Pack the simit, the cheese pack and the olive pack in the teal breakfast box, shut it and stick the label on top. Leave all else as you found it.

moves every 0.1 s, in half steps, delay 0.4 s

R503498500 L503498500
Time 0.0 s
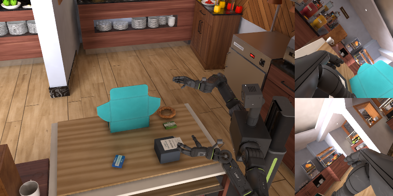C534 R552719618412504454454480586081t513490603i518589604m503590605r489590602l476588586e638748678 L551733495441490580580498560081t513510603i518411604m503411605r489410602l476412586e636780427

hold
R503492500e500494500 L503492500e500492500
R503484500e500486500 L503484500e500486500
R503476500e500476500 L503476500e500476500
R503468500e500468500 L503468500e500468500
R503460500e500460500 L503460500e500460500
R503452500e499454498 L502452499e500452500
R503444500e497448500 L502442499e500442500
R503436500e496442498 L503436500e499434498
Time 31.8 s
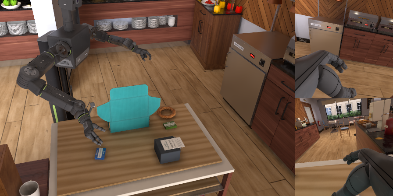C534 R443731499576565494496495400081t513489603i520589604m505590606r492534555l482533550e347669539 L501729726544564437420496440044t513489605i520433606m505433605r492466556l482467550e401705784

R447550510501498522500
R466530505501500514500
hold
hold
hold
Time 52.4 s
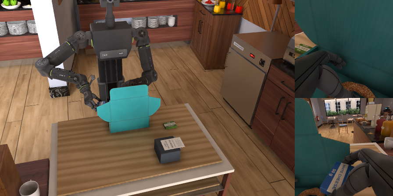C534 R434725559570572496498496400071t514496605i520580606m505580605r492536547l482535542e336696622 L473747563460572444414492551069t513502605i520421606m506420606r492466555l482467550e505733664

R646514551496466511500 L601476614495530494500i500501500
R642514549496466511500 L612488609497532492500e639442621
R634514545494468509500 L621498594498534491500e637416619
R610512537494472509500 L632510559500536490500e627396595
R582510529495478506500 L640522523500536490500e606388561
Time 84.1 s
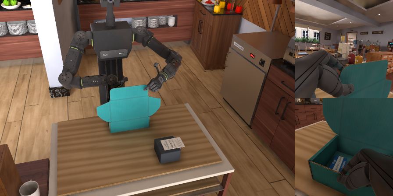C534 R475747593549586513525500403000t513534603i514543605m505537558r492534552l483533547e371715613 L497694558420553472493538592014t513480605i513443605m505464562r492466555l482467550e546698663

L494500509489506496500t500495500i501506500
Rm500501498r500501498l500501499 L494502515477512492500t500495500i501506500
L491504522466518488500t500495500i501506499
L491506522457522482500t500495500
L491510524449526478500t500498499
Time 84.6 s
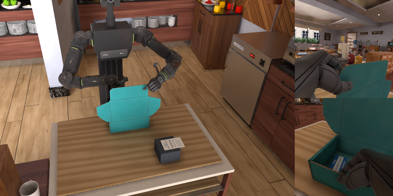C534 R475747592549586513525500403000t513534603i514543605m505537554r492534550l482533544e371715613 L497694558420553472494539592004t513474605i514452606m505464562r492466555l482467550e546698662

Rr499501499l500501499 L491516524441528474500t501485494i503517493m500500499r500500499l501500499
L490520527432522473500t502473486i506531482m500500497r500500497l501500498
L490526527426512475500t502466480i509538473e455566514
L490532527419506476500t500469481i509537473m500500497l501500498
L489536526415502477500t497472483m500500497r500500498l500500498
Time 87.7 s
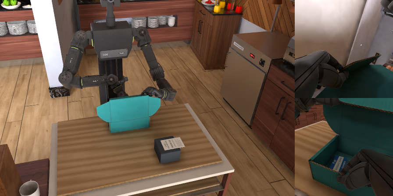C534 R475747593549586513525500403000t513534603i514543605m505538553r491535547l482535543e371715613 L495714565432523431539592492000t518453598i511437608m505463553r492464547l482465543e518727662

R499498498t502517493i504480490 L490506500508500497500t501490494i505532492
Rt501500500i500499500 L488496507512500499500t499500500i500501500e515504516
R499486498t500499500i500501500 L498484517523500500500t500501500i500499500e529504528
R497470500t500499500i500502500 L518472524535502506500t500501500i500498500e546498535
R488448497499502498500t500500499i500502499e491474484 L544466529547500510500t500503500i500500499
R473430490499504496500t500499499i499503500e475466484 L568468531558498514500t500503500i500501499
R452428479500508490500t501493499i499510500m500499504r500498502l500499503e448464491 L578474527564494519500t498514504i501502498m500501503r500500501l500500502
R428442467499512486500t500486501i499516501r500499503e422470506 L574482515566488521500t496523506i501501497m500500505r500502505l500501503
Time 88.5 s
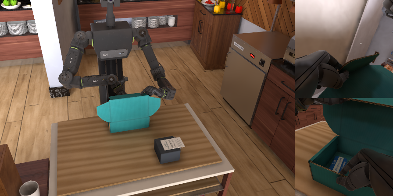C534 R475746592549586513525500403000t512531604i514544605m505538553r491536547l482535543e371715613 L495713566432527432538592498000t518453598i511433608m505463553r492464547l482465543e519727664

R406458455501514482500t500482501i499519500m500499506r500499506l501498505 L561488504566482521500t496528505i502497497m500500505r500501504l500502505
R396468451500516480500i500515500m500500504r500499504l500499503 L550494497566478521500t497521503i501497499m500500505
R390474450502516479500i500508500m500500505r500500503l500500502 L545496494566476521500t498513501m500500504r500500502l500500503
R392474449500516480500r500500502l500500501 L547498492566476521500i500501501m500500504l501500501
R393474451500516480500l500500501 L547498492564476519500t499503500r500500502l501500501
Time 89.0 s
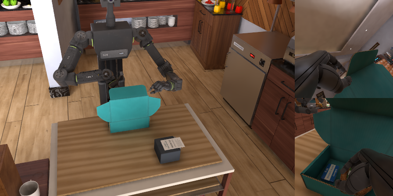C534 R467734588555583510521498402012t513521604i513556605m505537556r491535550l482534545e365709611 L508708571430545445528589537010t516471603i512434605m505463557r492465550l482466545e533723673

R393474448500518480500m500500501l500500501e411452545 L547500492564476519500r500500502l501500501
R396474445502518479500r500500501l500500501 L547500492564474519500l500500501
R400474437502518479500 L548500491564472519500l500500501
R410474427500518477500l501500501 L546504491561468522500r500500501
R422474416500518477500 L541510492555462526500
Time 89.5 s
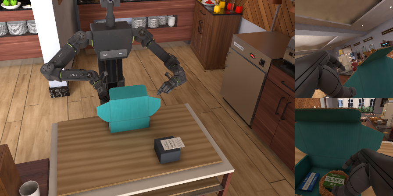C534 R446729577567574504509497400029t513511604i513567605m505537562r491534554l482533548e344703619 L518709569430558458508565576028t513488605i512432605m505463562r492466553l482467549e545713677

R437474407500520477500 L532520493544454529500r500501501e523458510
R453474398502520479500l500499500 L521528494534448532500e522466519
R465476396500518480500 L512532496524442532500e518474521
R474476399498516481500 L504534499517440532500
R481480412500514483500 L500530500512446529500
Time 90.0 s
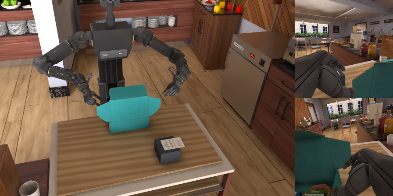C534 R428723563577563496497497400029t513511604i513567605m505536562r491534555l482533550e331695627 L527710567428562469483527595028t513488605i512432605m505463562r492466555l482467550e553700677

R486484431500512487500 L496524501506456525500
R491490454498510491500 L497516500503470518500
R495494476499506496500 L498508501503482510500
hold
L500500503
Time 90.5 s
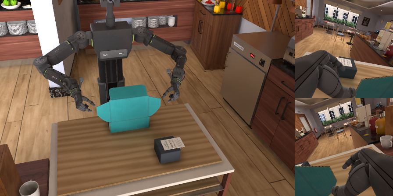C534 R422718543584553487485499401029t513511604i513567605m505536562r491534555l482532550e333694624 L529717566431554451445505583028t513488605i512432605m505463562r492467556l482467550e556696681

hold
hold
hold
hold
hold
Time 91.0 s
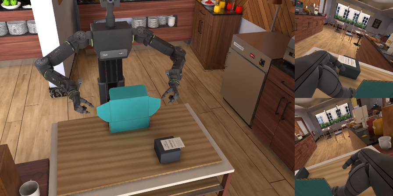C534 R421717538585550484482500402029t513511604i513567605m505536562r491534555l482532550e335695622 L529718565433550445436500577028t513488605i512432605m505463562r492467556l482467550e555699682

R502498506 L501498502
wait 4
R514502509499508496500t500505500i500495500 L482500506497490502500t500495500i500505500
R531504514498520491500 L462502506492480506500
R548506521498532487500t500505500i500495500 L444502502489468508500t500495500i500505500
R560502523495542484500t500504500i500495500e562596509 L436500495486458511500t500496500i500505500
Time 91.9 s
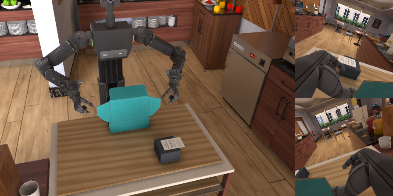C534 R422717538585550484482500402029t513511604i513567605m505536562r491534555l482532550e335695622 L529718565433550445436500577028t513488605i512432605m505463562r492467556l482467550e555698682

R554500522493548480500t500504500i500495500 L442498493482450513500t500496500i500505500
R543498518490552480500t500504500i500495500 L454498495480448513500t500496500i500505500
R526498515487554480500t500504500i500495500 L470498500480444513500t500496500i500505500e402598483
R514500512487556480500t500504500i500495500 L484500505478444511500t500496500i500505500
R506500515488554484500t500504500i500495500 L490500510482446509500t499495500i500505500
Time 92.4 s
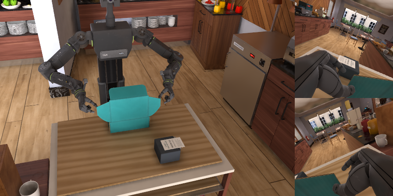C534 R428718540585546473469500405020t513516604i513561605m505536562r491534555l482532550e341705623 L522719565440546434426500568020t513483605i512438605m505463562r492467556l482467550e550709682

R502500519489550486500t500504500i500495500e574558525 L489500516485450506500t500495500i501505500
R502500526491542492500t500504500i500495500e562546523 L487500522490458503500t500495500i501505500
R500498533495534496500t500504500i500499500e554540525 L483500528494466502500t500499500i500501500
R502498539t500507498i501492497e546540531 L480498533496478501500t501486495i502515494m500500499r500499499l500500499
R506498541500512500500t502520492i504477490m500500498r500500498l500501499e540540537 L475496534t503472488i505528486m500500497r500500498l500500498
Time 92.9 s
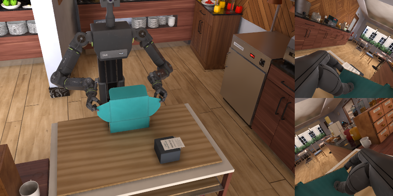C534 R434718542574532441438500422011t513522604i513554605m505536562r491534555l482532550e356723627 L517718564465532412407500537011t513477605i513446605m505463562r492467556l482467550e532728680

R514496545t504532484i507466480m500500497l501500498e541538542 L467496532t506464480i508536478r500500497l501500498
R523496548t505530484i507468480r500500498l501501498e546538545 L456496528t506470483i507529482m500500497l501500498
R530496547m500500497r500500498l501501498e554538545 L448496524i506526483m500500497r500500498l501499498
R539496546t505525486r500500498l501500498e562536546 L442498519i506527483r500500498
R548498541m500500497r500500498l500500498e570532543 L437498512m500500497r500500498l500500498
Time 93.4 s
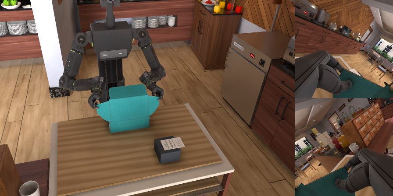C534 R433718547561528426423500437000t513529603i514548604m505537562r491534555l482533549e365732633 L514718569484527405401500516000t512469603i514453603m506463561r492466555l482467549e521735680

R554498535i506474482r500500498l500500498 L435498504i506526483r500500498l500500498e448516487
R556498528t504527484i506475483m500500497r500500498l500500498 L439498496e436518485
R553498520 L443498490t504471482i505524484m500500498r500500498l500500498
R539500518t503529483i505476485m500500498r500501498l500501498 L454502495
R527506522 L464506505
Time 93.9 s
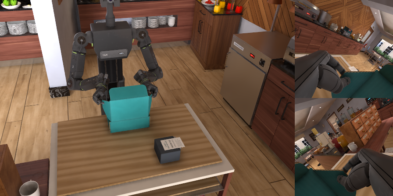C534 R439718556560528425422500438000t513533602i514542602m506537557r492534551l483533546e376739642 L505718573485527405401500515000t513466602i514457602m506463557r492466551l483466546e516738681

R515514534497496500500t503529483i506474483m500501498r500501498 L470516520m500499498r500499499l500499499
R508524544 L472526533
R503536550 L472536543499506498500
R498546554497492500500 L475546546t504472483i506528482r499499499l500499500
R494554552t504528483i507472481r500501499l500501500 L478554547497508500500e508510561
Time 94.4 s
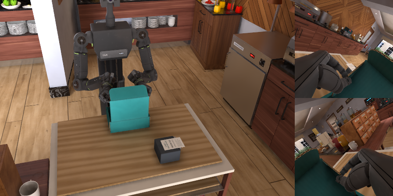C534 R446718559558528424420500439000t515532603i514544603m506537554r492535549l482534543e384741645 L497718573487527404401500513000t514467603i514455603m506463554r492467549l482467544e506740680

R490562547499492498500 L484562545e513508560
R487564540 L490564540e516504558
R484562532500494500500 L498562534500506500500e515502554
R484556522500494500500 L502556526e515500544
R485546514 L504546519
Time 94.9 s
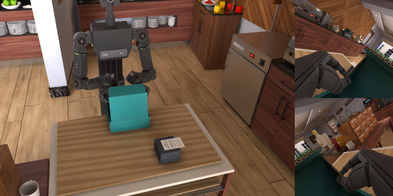C534 R444724568558525422420499440000t514533602i514545604m506538553r492535547l482535543e380744654 L494724581488525404401501513000t514467602i514454603m506462553r491465548l482465543e505743689

R490532507 L504532512
L502518506502504499500
hold
Ri506474483
hold
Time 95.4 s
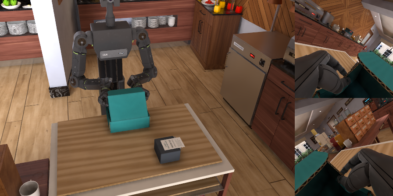C534 R441735574559523423421498439000t513533602i514544603m506538553r492536547l482535543e373744662 L495735588487523404401502514000t513466602i514455603m506462553r491465547l482465543e507744699

hold
R502502503t503515493i503486493
R500500507501498502500t500501500i499500500 L494502499
R499494518t500499500i500501500
R493488528502496503500t500499500i500501500e482498509
R480480530508486507500t500498499i500501499e452488499
R468474524512472513500t500497500i500501499
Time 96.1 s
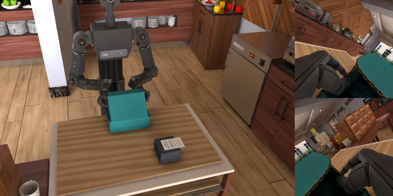C534 R440737574560523423421499438000t513532602i514543603m506538553r492536547l482535543e372744663 L496737589487523404401502514000t513466602i514456603m506462553r491465547l482465543e508744701

R458474511518458521500t499489501i499511501m500499504r500499503l500498502
R456476498522448526500t500483502i499518503l500499502
R460470487523442530500t500480502i499522502m500499506r500499506l500498504e369412413
R467462482521438532500t500480501i499521501m500500505r500499504l500500503e376390398
R476448478520438533500t500484500i500517500m500500505r500500503l500500502e391374389
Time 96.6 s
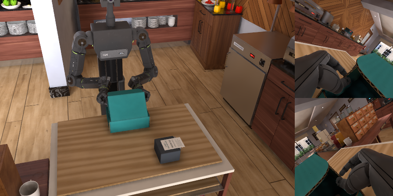C534 R438735578564528428425498433000t513529602i514546603m506538553r492536547l482535543e366743663 L496737589486523404401502514000t513466602i514456603m506462553r491465547l482465543e508744701

R485436474516438535500i500511500r500500502l500500501
R494426469513438538500r500499502l501499503
R506424471509438538500t500498500r500499502
R532430486503444540500
R558446501496454541500
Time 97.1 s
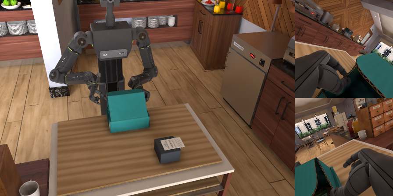C534 R431729577577551461456498410040t513503605i512575606m506537560r492534553l481534547e342726647 L495737589487523404401502514000t513466602i514456603m506462553r491465547l482465543e508744701

R571480512492468533500
R568512514495480524500 Lt506472483i506526484r500499499
R554534512497490512500
R537540510
R523530508
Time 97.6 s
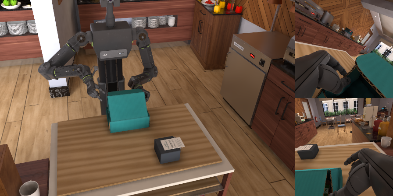C534 R434717574569572494495496400048t513498604i513580606m506537562r492534555l482533550e338707628 L495737589487523404401502514000t513466602i514456603m506462553r491465547l482465543e508744701

R511518504
hold
hold
Rm499500501
hold
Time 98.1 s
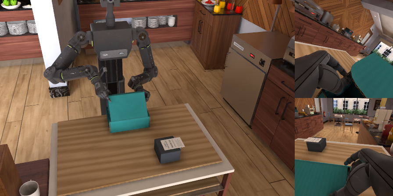C534 R444722576561579498504494400048t513498604i513581605m506537562r492534555l482533550e347712622 L495737589487523404401502514000t514466602i514456603m506462553r491464547l482465543e508744701

Ri500498500 Lt504478489i504520489
Ri499498500 L498500501t501492497i501507497
L499498506501504502500t500501500i500499500
Rt499500500i499497500 L498494514t500501500i500499500
L499488526503506500500t500502500i500499500
L508480534510516497500t500502500i500499500
Rt499501500 L518476537518530494500t500507500i500495500m500500501r500501501l500501501
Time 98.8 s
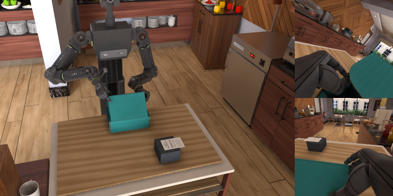C534 R445723576561579497504494400049t513498604i513582605m505536562r492534555l482533550e347712623 L495737589487523404401502514000t513467602i514456603m506462553r491464547l482465543e508744701

Rm501501501 L533476530527544490500t500514501i499486501m500499503l500500502e624444519
Ri499497501 L540476520533552488500t500521501i499480501m500501504r500501505l500501503e650420507
L542470509536558485500t499521501i499478501m500502506r500501504e661396491
Rt499501500i499497501 L538462501535560484500t499520501i499479501m500502506l501502504e656378478
L534448492533562480500i500487500r500502503
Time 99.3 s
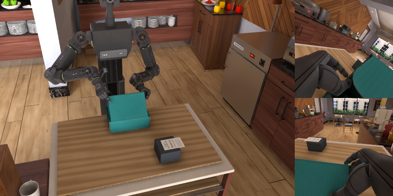C534 R445723576562579498504494400049t513497604i513581605m505536562r492534555l482533550e348712623 L496735593479528406402502522002t513471603i514452604m506462553r491464547l482465543e513742705

L528436484530562477500m500500503r500501503
Ri499496501 L523426478528562474500t500503500r500500502l500500501
L511422474527562472500i500499500l500500501
L480430473522556466500r500499501l500500501
Rm499500500 L448446471518548461500
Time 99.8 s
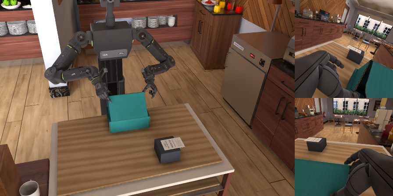C534 R445723576561579497504493400049t512498604i512581605m506537563r492534555l482533550e348712623 L502729595449553432421502561046t512500605i512421605m506464561r492467553l482467548e547718701

L434480475510534467500r500500501
Ri500496500 L434510479508520477500
Rt500502501 L449532486
L463540490501504494500
L476530495
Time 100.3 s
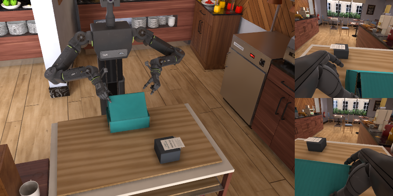C534 R445723576561579497504493400049t512498604i512581606m506537563r492534555l482533550e347712623 L501717591443572461447504585049t512502605i513419605m506464562r492466555l482467550e555704690

L489518498
hold
Rt500502500 Lm499500501
Rm500499500
Ri499497500
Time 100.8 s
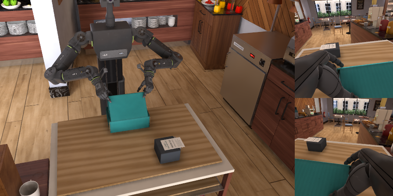C534 R445723576561579497504494400048t513498605i513581605m505537562r492534555l482533550e347712623 L491722588447579468456506589049t512502605i513419605m506464562r492467555l482467550e550708680

R502500503499500498500t500502500i499498500 L497502500497500500500t500498500
R502506503488500497500t500507500i500499500 L500506500488500497500t500492500
R502512503475500494500i500498500 L501512502475500494500t500488500
R501520504460500490500t500515501i501483501m500500499r500500499l500500499 L501520502462500489500t500493501i500509501
R501526504450500487500t500510501i501485501m500500498r500500498l500500498e484540555 L501526502450500487500t500493501i500512501m500500498r500499499l501500499
R502528506442500486500t500504500i500490500m500500498e488550567 L500528503442502486500r500499498
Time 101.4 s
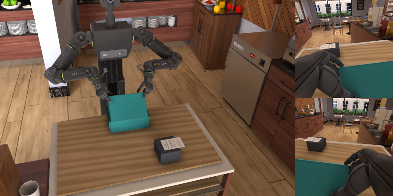C534 R445723576562579497504493400047t513499605i513580605m505536562r492534555l482533550e347712623 L491723588448579468455507589049t513502605i513419605m505464562r492467555l482467550e550708680

R502530506437500482500e495560579 L498530504436502485500t500495500i500505500l500500498
R500530507434500482500t499503500m500501499r500501499 L499530506432502483500t500495500
R500532507437500482500t499507499i500495500 L499532506437500482500t499494500i500502500e414596575
R499526506454498489500t499508499i500495500 L499528506455500486500t499496499i500504499e423574558
R501520504474500495500t499506499i500493499 Lt499496499i500505499m500500499e448546534
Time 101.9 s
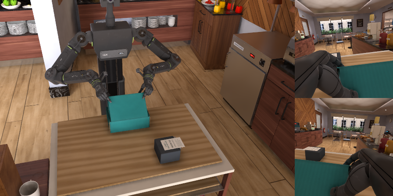C534 R445726575566571477502468405033t513508605i513572606m505536560r492534554l482533548e345718631 L491726587453571448456532584036t513494605i513427606m505464560r492466554l482467549e547715689

Rt499506499i501491499l500501499 Lt499495499i500506499
Rt499506499r500500499 Lt499492499i500508499
Rt499508499i501490499m500500499l500501498 L500502500497500500500t499492499i500508499r500500499
Rt499509499i501489499m500500498r500500498 Lt500491499i501510499m500500499r500500498l501499499
Rt499506499i500492499m500500498r499500498l500500498 Lt500490499i501512499m500499498l501499498
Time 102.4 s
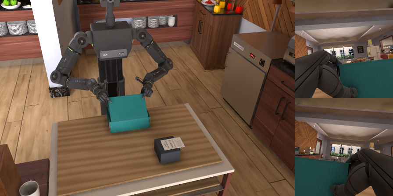C534 R445730575572552455498436423027t514512605i513567605m505537559r492534553l482533548e347730646 L492730587458552426462564567030t514490605i513432605m505464560r492466553l482467548e535730701

Rt499502500i500495500m500500498r499500498 Lt500492499i501510499m501500498r500500498
Rt499500500i500497500r500501499 Lt499496500i500506500m500500498r500500498l500500498
Rt500499500i500498500m500500501l501500501 Lt500498500i500504500m500500499
R500500503497500500500t500499500i499499500m500500502r500500502 L498500501497500500500t500500501i500502500
R499510506489500498500t500499500i499500500m500500503l500500502 L498510504490500497500i500502500m500500502r500500501l500500501
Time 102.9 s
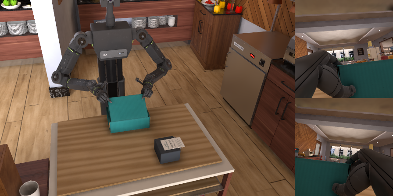C534 R445731575572551453497435424022t514516604i513563605m505537556r492534551l482534546e348731648 L492731587458551425462566565022t514484604i513436605m505464557r492466552l482467547e534731702

R497520510479500496500m500500503r500499502 L496522508479500496500t501500500i500501500r500500502l500500502
R498528514474500492500m500500503r500499502l500499502 L494530512472500493500m500500503
R498534514474500492500t499499500m500500503 L495536514474498492500i500501500r500500502l500500502
R498530511482500496500 L497532512482498493500t499500500m500500502r500500502
R499524508i501499500r500500501 Lm500500502
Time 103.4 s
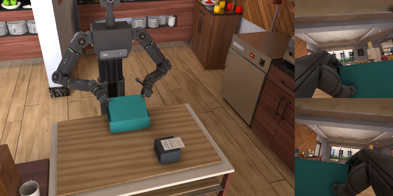C534 R445731575572550453497434425023t513515604i512564605m505537557r492535551l482534546e348732649 L492731587458550424462567564023t513485605i513436605m505463556r492466550l482467545e532732703

R500514503497500502500t500499500l500500501 Lt498501500m500500502l501500501
Lr500500501
Rm500500502
hold
R501498502i500499500m500500501 L499500498501500502500t499500500i500502500
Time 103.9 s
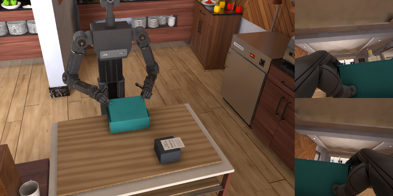C534 R444735577575539446494423436025t513513604i512565606m505537560r492534553l482533548e360742667 L491735589460540417465577554025t514486605i512434606m505463559r492466553l482467548e511743710

R502496503511500502500m500501500 L497498500510500503500i500501500
R501496504524500505500i500501500m500500499 L497496502522500506500t500501500i500499500m500499500e622450479
R500500507537500510500t500499500 L495498504536500508500i500499500m500500499
R500504510548500514500t500498500i500502500 L496502508547500512500t500502500i500498500m500501500
R497508512555500516500t500497500i500502500 L497506512554500512500t500503500i500498500m500501500
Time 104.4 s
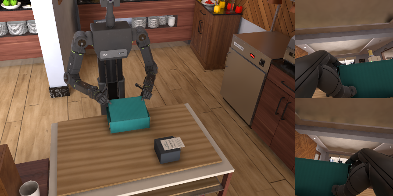C534 R444736577574540446495423436026t513513604i513566606m505536561r492534554l482533549e361742668 L491736589460539417465577553026t514487605i512434606m505463560r492466554l482467549e509743711

R496512515558498517500t500494500i500505500m500500501 L496512515558500511500t500505500i500496500m500500501
R496522518556498518500t500494500i499504500m500500502r500500501 L496522518557502510500t500505500i500497500m500500502r500500501l500500501
R496532518550498517500t500496500m499500503l500500501 L496532518553502510500t499504500m500500503
R498538517541498514500t500499500r500500501 L496540515543502508500t499501500i499501499
R497542512530498510500m499500503e495482474 L497542512532500506500t499500500i499503499m500500503
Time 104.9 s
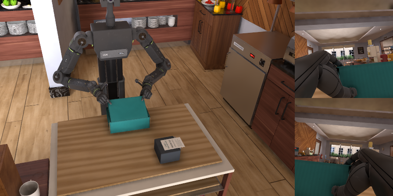C534 R444735578572554456497440420030t513510604i513570606m506537560r492534554l482533549e347732651 L490736590457553427460561569031t514490605i513429606m505463559r492466554l482467549e535730704

R499542508523498508500i498497499 L497542510524500505500e511486484
R498538507516500505500i499497499m500500501 L499538508517500502500i499504500l500501501e506492491
R498526507m501500499 L499526508511500502500m500500499
Ri500497500
Li499505501
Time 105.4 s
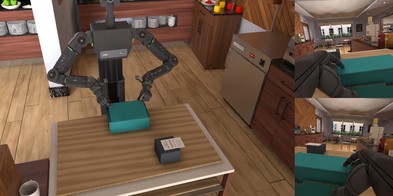C534 R444742582567571477502467406038t513506604i513575606m505536562r492534555l482533550e343725641 L490742593452570448457533584038t513494605i513425605m505464562r492466555l482467549e545720697

Ri499494500 L500508500
Ri498492501 Li498509501
Ri498491501 Li498510500
R499500498t500503500 L500502500t500499500i498507500
R493472500504498502500t500508500i499488500 L506476501503500500500t500493500i499510500
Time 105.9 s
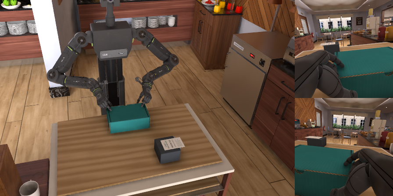C534 R443746583565573481502473404039t513506604i514577604m505536563r492534555l482533550e343724641 L489746594451573452457527586039t513494605i514422605m505464562r492466555l482468550e546719696

R484440502507498502500t500511500i499487500 L518452501500500497500t500490500i499513500
R466414521519490506500t500511500i500488500 L551448492491494484500t500490500i499513500
R451408542533484510500t500509500i500489500 L583466480480490470500t500491500
R450422553537480512500t500507500i500495500 L604492462472484456500t501493499i501509499m500500499l500499499
R456444548534482512500t500501500i500495500 L609512445467482450500t500502500i500502500m500499500e486518501
R471466534524488509500t500502500i500497500 L603520425465482446500t500499500i500502500
